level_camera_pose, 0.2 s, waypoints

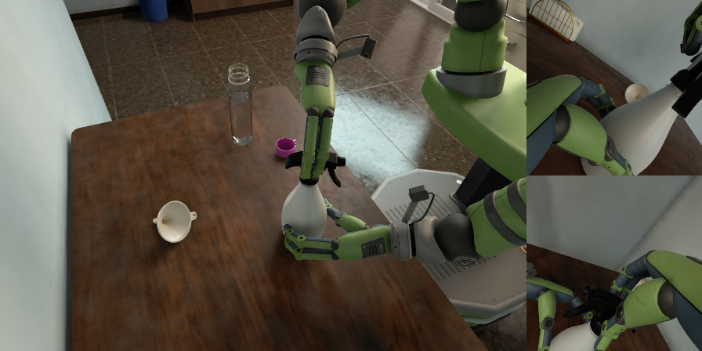R 78 398 397, -8 95 -31, -12 -32 -94, 51, tips 15 8 146, 23 72 144, 6 75 144. L 89 536 385, -61 38 70, 76 0 65, 85, tips 16 9 145, 24 -91 144, 7 -91 144. Camera 1345, 0 73 68, 100 0 0
R519599349492595469488468406051t500500500i500500500m500500500 L522634346439538570576500565085t500500500i500500500m500500500

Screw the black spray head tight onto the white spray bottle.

R519604349492595469488468406029t500513501i500488500m500488500 L522634346439538570576500566070t499483503i499512500m500510499
